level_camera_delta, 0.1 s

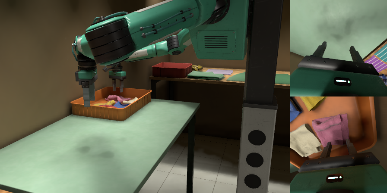R -178 421 1765, 0 100 0, -79 0 61, 50. L -212 288 1032, 0 100 0, -2 0 -100, 80. Base. Camera 489, 0 26 97, 100 1 0

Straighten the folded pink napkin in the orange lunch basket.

R503497498500500501500 L500500500500500500500 B500500500
